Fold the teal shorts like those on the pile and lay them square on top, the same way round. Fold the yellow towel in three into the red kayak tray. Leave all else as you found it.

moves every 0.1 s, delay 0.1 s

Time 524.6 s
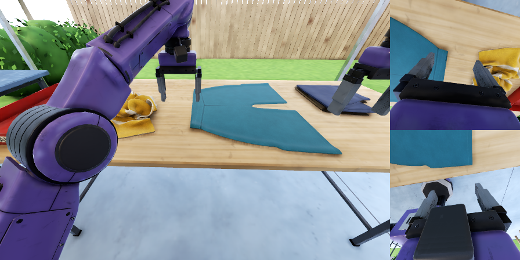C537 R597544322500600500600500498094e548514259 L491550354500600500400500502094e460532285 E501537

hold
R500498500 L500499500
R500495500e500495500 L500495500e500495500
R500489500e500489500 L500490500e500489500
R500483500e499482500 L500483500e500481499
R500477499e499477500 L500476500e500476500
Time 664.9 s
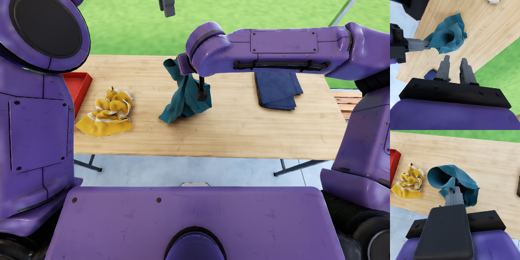C564 R498586349479574564595499532002e592545299 L484557370500600500456500590027e455524294 E500564

R514469490486494495500 L497500500
R514468490488491494500e505490493 L495500500
R514468490490488493500 L492498499501500498500
R515466490491487493500 L487496499502500496505
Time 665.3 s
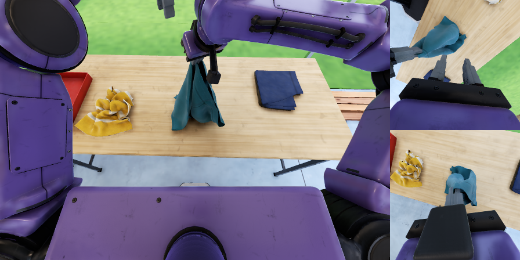C564 R503576346479584550592499539002e594540296 L483557370500600500456500590040e454524294 E500564

R516465490491487493500 L478492499503500494500
R516463489490487493500 L470488498503500493500
R516462488490486493500e498488494 L463486496503500493500
R516462488490486493500e496488495 L460486496503500493505
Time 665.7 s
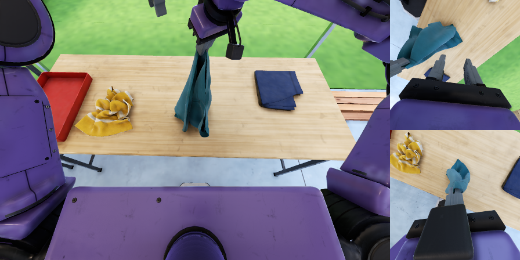C564 R508565343479590539586498552002e595537293 L476555370506600503456500590045e448519291 E500564

R516463489491486493500e494488495 L461488496504500493500
R515464490491486493500 L465490496504500493500
R514465491491486493500 L471494495504500492500
R513466491491486493500 L475498495504500492500
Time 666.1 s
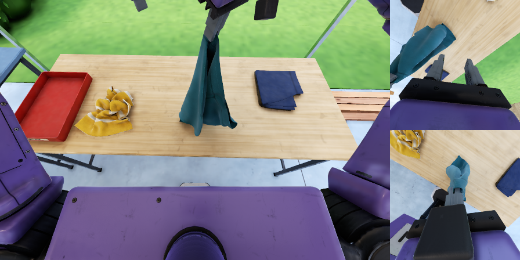C564 R513554339481595526577498564002e594533291 L464551369514599507456500590050e438513286 E500564

R511468492491487493500 L477502494504500492500
R509470494491486493500 L478505494504500492500
R507473496493483493500 L479508494504500491500
R505474498496479494500e482490500 L479510493504500491500
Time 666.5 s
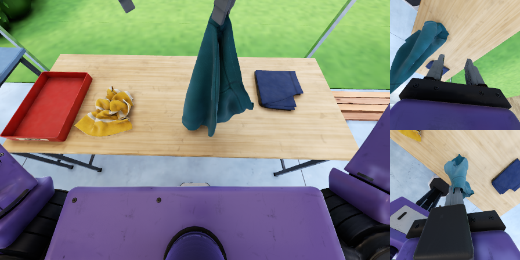C564 R516544337485598514566500575002e589527290 L457551367523597511456500590050e429510280 E500564

R504475498499477495500e484493501 L480512493504500491500
R504475498500476496500 L480513492504500492500
R504476498500475496500 L482515492504500492500
R504475499500475495500e482484492 L482516492505500492500
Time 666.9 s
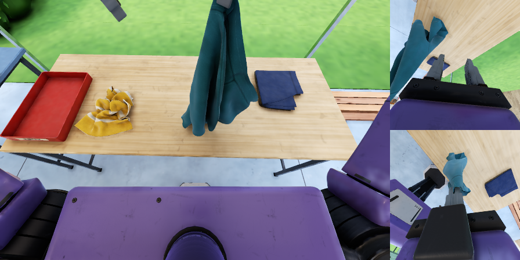C564 R518536336488599508546499589002e584524290 L451555365532594515456500590050e420509275 E500564

R503476499500474495500e480481489 L483518492505500491500
R503476499500475495500e479480487 L483519492504500491500
R502477498500475496500e479482487 L485519491504500491500
R503478499500475496500e478483487 L486519491504500491500
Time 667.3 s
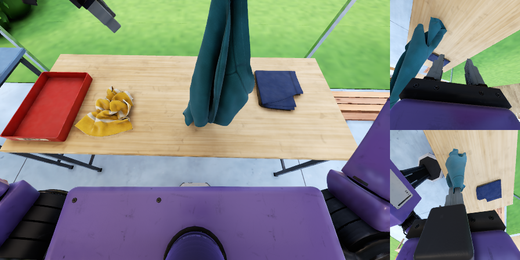C564 R519529336491600504520497598002e578519287 L445561363540589519456500590050e411510270 E500564

R503481499500475496500e478485487 L488519492504500492500
R503483499500475496500e477486488 L490519492504500492500
R502485499500475496500e477488489 L492519492504500492500
R502487499500475495500e478489489 L493518492505500491500
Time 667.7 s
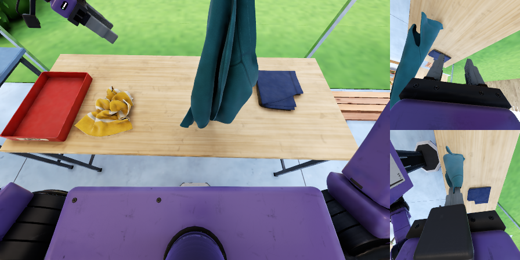C564 R519523336494600502493498600002e571514284 L441567361548584523456500590050e402513266 E500564

R502489499500475495500e479489488 L495518493505500491500
R502492499500475496500e482490488 L497516494504500491500
R502495499500476497500e487493491 L499516494503500493500
R501498499500476498500e492496494 L502516494503501494500
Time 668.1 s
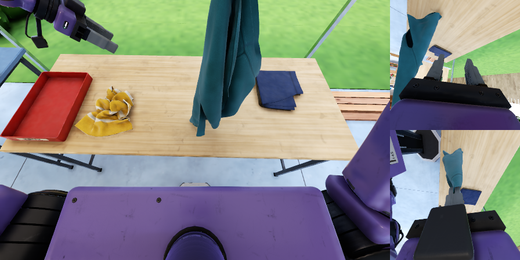C564 R520520336499600500466499594002e565511280 L440573359556578527456500590050e395517262 E500564

R501499500500477499500 L504517493503501495500
R501500500500477500500 L506518493502501496500
R500499500500477500500 L506519493502501496500
R500499499500477500500 L507519493502501496500
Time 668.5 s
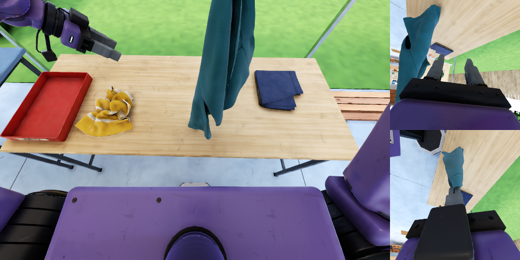C564 R520520336500600500444500583002e563510279 L441578357561574529457500590050e390520261 E500564

R500499499500478500500 L508519493502501496500
R500499499500478500500 L509519493502501495500
R500499499500478500500 L510520493502501495500
R501500500500477500500 L510520494502501495500
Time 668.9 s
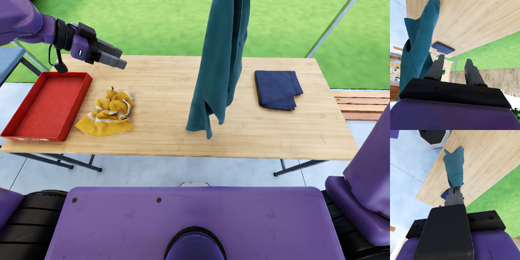C564 R520520336500600500423500564002e563510279 L444585355565570529458501591050e386525260 E500564

R500500500500477500500 L510519494502501496500
R500500500500477500500 L510518494502501496500
R500499499500478500500 L510517494502501496500
R501499499501478500500 L509516494502501496500
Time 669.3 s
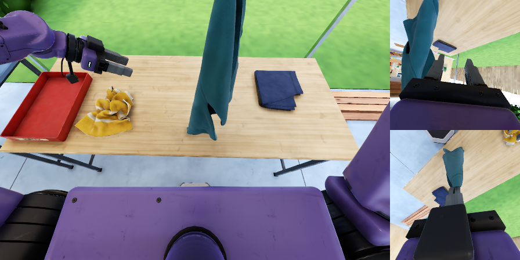C564 R520520336500600500411500546002e562510279 L446590353568567530459500591050e384527260 E500564

R501499499501478500500 L509514495502500496500
R501499499500477500500 L508513495502500496500
R500499500500477500500 L508511496502501495500
R500499500500477500500 L506509497502501495500
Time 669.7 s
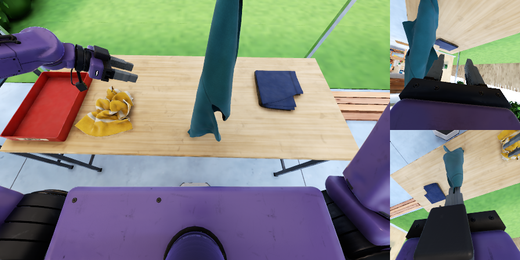C564 R520520336500600500403500524002e563510279 L449595352571563531460500592050e381531261 E500564

R499499499500478500500 L505506498502501495500
R500499499500479500500 L503504498502501496500
R500499499500485500500 L502502499
R501499499500491500500
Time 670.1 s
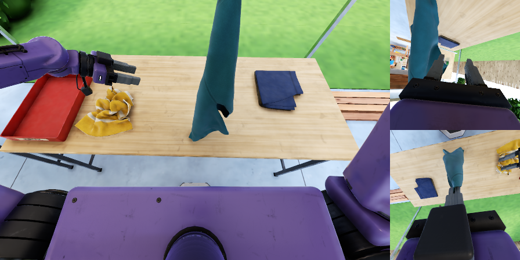C564 R520520336500600500400500500002e563510279 L451597351575559531461501592050e379535261 E500564

hold
hold
hold
hold
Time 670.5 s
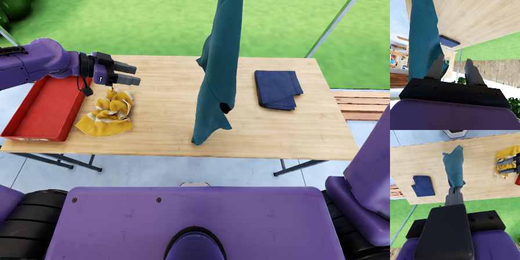C564 R520520336500600500400500495002e562510279 L451597351575558531461500592050e378536261 E500564

hold
hold
hold
hold
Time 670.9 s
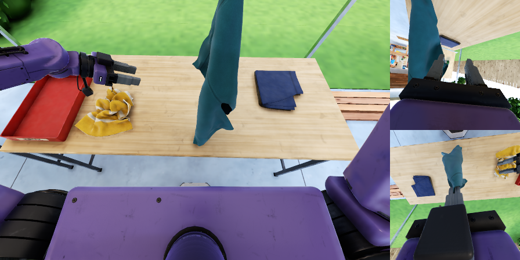C564 R520520336500600500400500495002e562510279 L451597351575558531461500592050e378536261 E500564

hold
hold
hold
hold
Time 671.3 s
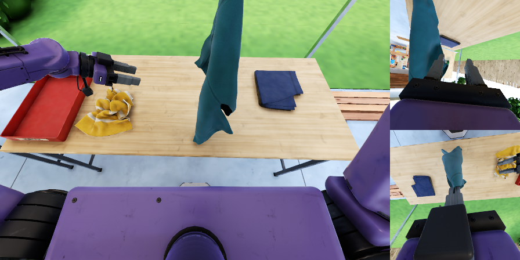C564 R520520336500600500400500495002e562510279 L451597351575558531461500592050e378536261 E500564

hold
hold
hold
hold
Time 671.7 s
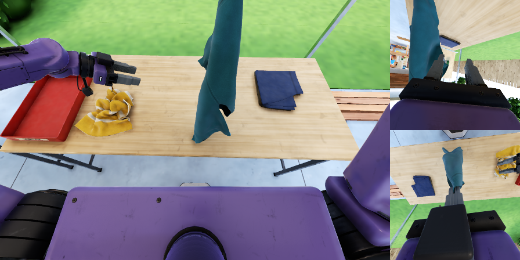C564 R520520336500600500400500495002e562510279 L451597351575558531461500592050e378536261 E500564

hold
hold
hold
hold
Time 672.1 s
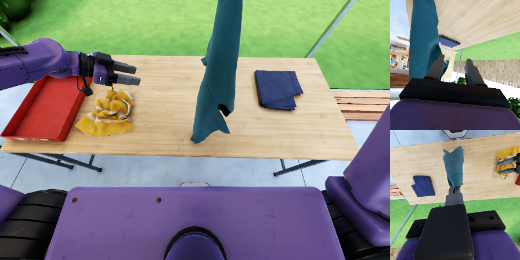C564 R520520336500600500400500495002e562510279 L451597351575558531461500592050e378536261 E500564

hold
hold
hold
hold
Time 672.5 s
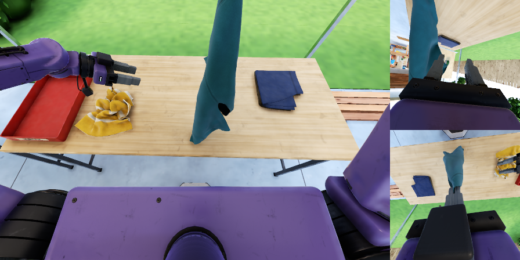C564 R520520336500600500400500495002e562510279 L451597351575558531461500592050e378536261 E500564

hold
hold
hold
hold
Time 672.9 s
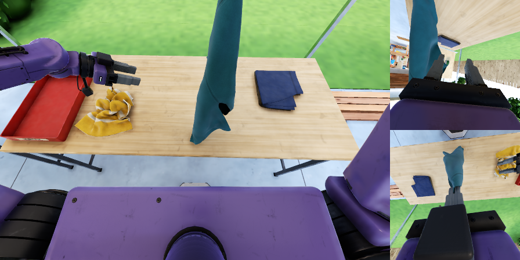C564 R520520336500600500400500495002e562510279 L451597351575558531461500592050e378536261 E500564

hold
hold
hold
hold
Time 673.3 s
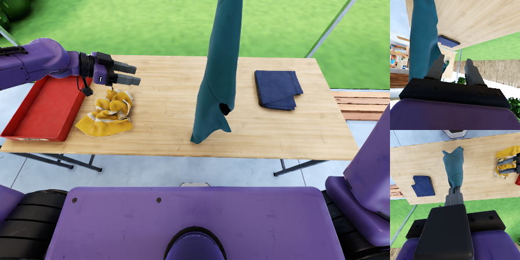C564 R520520336500600500400500495002e562510279 L451597351575558531461500592050e378536261 E500564

hold
hold
hold
hold
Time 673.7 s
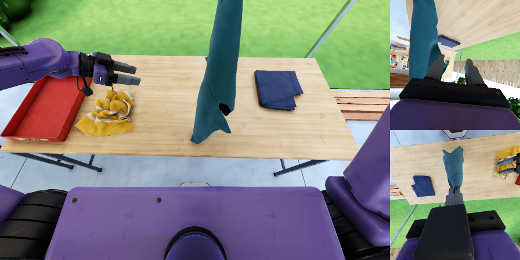C564 R520520336500600500400500495002e562510279 L451597351575558531461500592050e378536261 E500564

hold
hold
hold
hold
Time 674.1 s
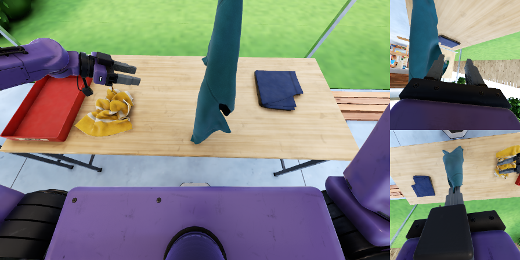C564 R520520336500600500400500495002e562510279 L451597351575558531461500592050e378536261 E500564

hold
hold
hold
hold
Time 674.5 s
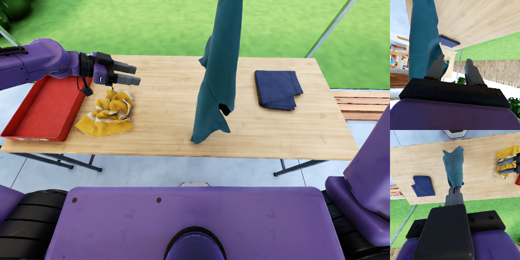C564 R520520336500600500400500495002e562510279 L451597351575558531461500592050e378536261 E500564

hold
hold
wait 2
R500500500500495500500
R500500500500490500500
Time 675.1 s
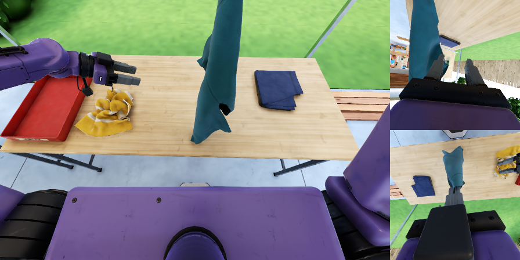C564 R520520336500600500400500495002e562510279 L451597351575558531461500592050e378536261 E500564

R500500500500487500500
R500500501500485500500
R500500501500485501500
R500500501500485501500e501500500
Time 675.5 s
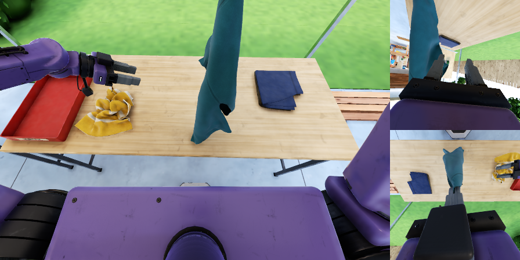C564 R520520336500600500401500484002e562510279 L451597351575558531461500592050e378536261 E500564

R500500501501485501500e500499499
R500501502501485500500
R500501502501485500500e498499498
R500501502500485500500
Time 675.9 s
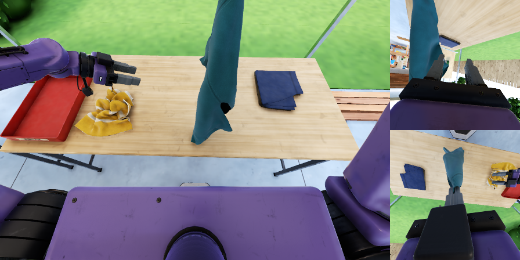C564 R520521337500600500405500468002e562510279 L451597351575558531461501592050e378536261 E500564

R500501503500485500500e497498498
R500502503500485500500e497498498
R500502503500485500500
R500502503500485500500e497499498
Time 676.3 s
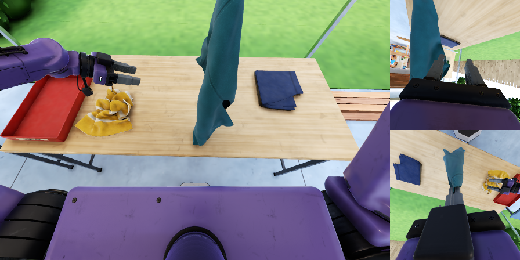C564 R520522338500600500412500453002e562510279 L451597351575558531461500592050e378536261 E500564

R500502502500485500500
R500502503500485500500e498500499
R500502503500485500500
R501502503500485500500e498501501
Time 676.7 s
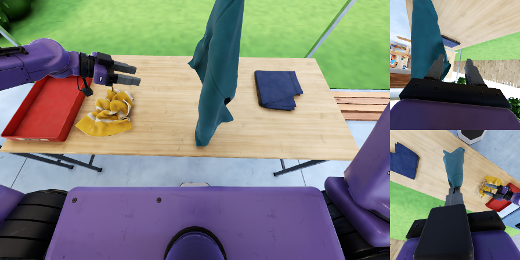C564 R520523339500600500420500439002e561510279 L451597351575558531461500592050e378536261 E500564

R501501503501485500500
R501501503501485500500
R500501502500485500500
R500501502500485500500e498501501
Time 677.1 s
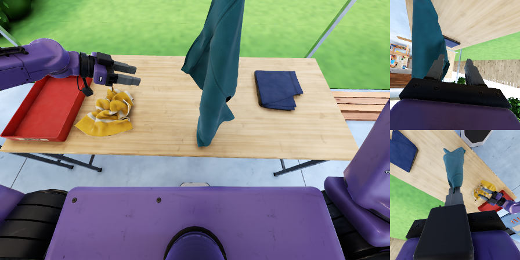C564 R520523340500600501433500426002e561511280 L451597351575558531461501592050e378536261 E500564

R500501502500485500500
R500501502500485500500
R500501501500485500500
R500501501500485501500
